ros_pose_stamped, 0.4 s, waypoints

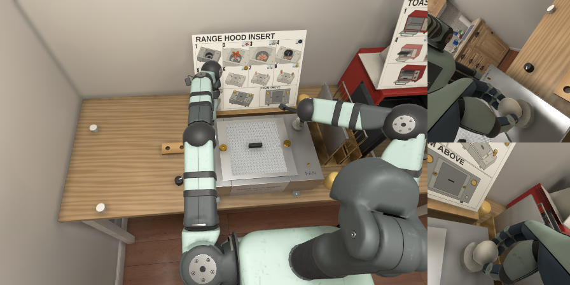R 545 -194 170, -1 0 -100, 73 -69 0, 22, tips 9 20 104, 20 58 105, 5 51 103, -8 36 47. L 549 179 173, 0 0 -100, 99 -14 0, 26, tips 19 -23 104, 20 -64 106, 4 -59 105, -9 -36 47. Base. Camera 28 199 975, 48 -5 -87, -7 -100 1
right_pose: {position: {x: 0.5449, y: -0.1935, z: 0.1698}, orientation: {x: -0.918, y: -0.396, z: 0.002, w: 0.001}}
right_gripper: {position: 0.0225}
right_thumb: {thumb_x: 0.0093, thumb_y: 0.0197, thumb_z: 0.1037}
right_index: {index_x: 0.0200, index_y: 0.0583, index_z: 0.1052}
right_middle: {middle_x: 0.0047, middle_y: 0.0512, middle_z: 0.1034}
right_ring: {ring_x: -0.0084, ring_y: 0.0356, ring_z: 0.0468}
left_pose: {position: {x: 0.5493, y: 0.1790, z: 0.1733}, orientation: {x: -0.755, y: -0.655, z: 0.000, w: 0.003}}
left_gripper: {position: 0.0256}
left_thumb: {thumb_x: 0.0186, thumb_y: -0.0231, thumb_z: 0.1041}
left_index: {index_x: 0.0196, index_y: -0.0638, index_z: 0.1056}
left_middle: {middle_x: 0.0037, middle_y: -0.0588, middle_z: 0.1052}
left_ring: {ring_x: -0.0086, ring_y: -0.0359, ring_z: 0.0471}
base: {forward: 0.0000, left: 0.0000, turn_left: 0.000}

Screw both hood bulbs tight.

right_pose: {position: {x: 0.5457, y: -0.1936, z: 0.1700}, orientation: {x: -0.918, y: -0.397, z: 0.002, w: 0.002}}
right_gripper: {position: 0.0275}
right_thumb: {thumb_x: 0.0078, thumb_y: 0.0165, thumb_z: 0.1038}
right_index: {index_x: 0.0191, index_y: 0.0607, index_z: 0.1052}
right_middle: {middle_x: 0.0047, middle_y: 0.0548, middle_z: 0.1033}
right_ring: {ring_x: -0.0084, ring_y: 0.0347, ring_z: 0.0477}
left_pose: {position: {x: 0.5511, y: 0.1786, z: 0.1726}, orientation: {x: -0.758, y: -0.652, z: -0.001, w: 0.002}}
left_gripper: {position: 0.0297}
left_thumb: {thumb_x: 0.0188, thumb_y: -0.0204, thumb_z: 0.1042}
left_index: {index_x: 0.0193, index_y: -0.0661, index_z: 0.1052}
left_middle: {middle_x: 0.0035, middle_y: -0.0618, middle_z: 0.1052}
left_ring: {ring_x: -0.0085, ring_y: -0.0353, ring_z: 0.0471}
base: {forward: 0.0000, left: -0.0001, turn_left: 0.000}
